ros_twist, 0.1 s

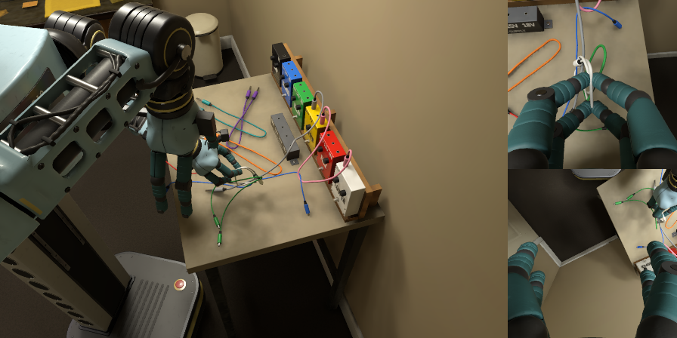R 410 -31 445, 0 0 -100, 0 100 0, 112, tips 19 -66 131, 19 66 131, -19 66 131, -19 -66 131. L 388 196 147, 54 24 -80, 40 -92 0, 0, tips 18 5 132, 19 -8 132, -19 -5 132, -19 5 132. Base. Camera 604 -349 888, -17 60 -78, 97 23 -4

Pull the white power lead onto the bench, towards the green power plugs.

right_twist: {linear: {x: 0.000, y: 0.000, z: 0.000}, angular: {x: 0.00, y: 0.00, z: 0.00}}
right_gripper: {position: 0.112}
right_thumb: {thumb_x: 0.000, thumb_y: 0.000, thumb_z: 0.000}
right_index: {index_x: 0.000, index_y: 0.000, index_z: 0.000}
right_middle: {middle_x: 0.000, middle_y: 0.000, middle_z: 0.000}
right_ring: {ring_x: 0.000, ring_y: 0.000, ring_z: 0.000}
left_twist: {linear: {x: 0.011, y: -0.011, z: -0.013}, angular: {x: 0.30, y: -0.54, z: 0.36}}
left_gripper: {position: 0.000}
left_thumb: {thumb_x: 0.000, thumb_y: 0.000, thumb_z: 0.000}
left_index: {index_x: 0.000, index_y: 0.000, index_z: 0.000}
left_middle: {middle_x: 0.000, middle_y: 0.000, middle_z: 0.000}
left_ring: {ring_x: 0.000, ring_y: 0.000, ring_z: 0.000}
cmd_vel: {linear: {x: 0.000, y: 0.000}, angular: {z: 0.00}}
